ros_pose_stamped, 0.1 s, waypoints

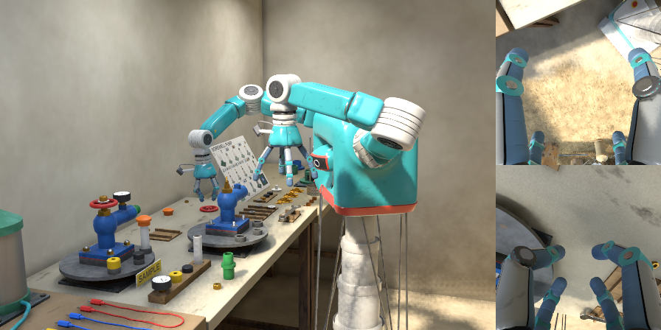R 507 -221 125, -8 -1 -100, -70 -71 7, 44, tips 0 -28 123, 29 0 123, 0 29 123, -29 0 123. L 305 403 328, 0 0 -100, 0 -100 0, 126, tips 0 73 123, 73 0 123, 0 -73 123, -73 0 123. Base. Camera 481 1699 605, -6 -98 -19, -100 7 -2
right_pose: {position: {x: 0.5070, y: -0.2205, z: 0.1254}, orientation: {x: 0.925, y: -0.377, z: -0.036, w: 0.022}}
right_gripper: {position: 0.0436}
right_thumb: {thumb_x: 0.0000, thumb_y: -0.0284, thumb_z: 0.1231}
right_index: {index_x: 0.0285, index_y: 0.0000, index_z: 0.1230}
right_middle: {middle_x: 0.0000, middle_y: 0.0286, middle_z: 0.1233}
right_ring: {ring_x: -0.0286, ring_y: 0.0000, ring_z: 0.1233}
left_pose: {position: {x: 0.3049, y: 0.4025, z: 0.3277}, orientation: {x: 1.000, y: 0.000, z: -0.001, w: 0.000}}
left_gripper: {position: 0.1261}
left_thumb: {thumb_x: 0.0000, thumb_y: 0.0727, thumb_z: 0.1231}
left_index: {index_x: 0.0728, index_y: 0.0000, index_z: 0.1231}
left_middle: {middle_x: 0.0000, middle_y: -0.0728, middle_z: 0.1231}
left_ring: {ring_x: -0.0728, ring_y: 0.0000, ring_z: 0.1231}
base: {forward: 0.0000, left: 0.0000, turn_left: 0.000}

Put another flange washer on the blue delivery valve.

right_pose: {position: {x: 0.4359, y: -0.3461, z: 0.0988}, orientation: {x: 0.896, y: -0.443, z: -0.021, w: 0.012}}
right_gripper: {position: 0.0435}
right_thumb: {thumb_x: 0.0000, thumb_y: -0.0285, thumb_z: 0.1231}
right_index: {index_x: 0.0291, index_y: 0.0000, index_z: 0.1230}
right_middle: {middle_x: 0.0000, middle_y: 0.0282, middle_z: 0.1232}
right_ring: {ring_x: -0.0283, ring_y: 0.0000, ring_z: 0.1233}
left_pose: {position: {x: 0.3048, y: 0.4025, z: 0.3277}, orientation: {x: 1.000, y: 0.000, z: 0.000, w: 0.000}}
base: {forward: 0.0002, left: 0.0000, turn_left: 0.000}
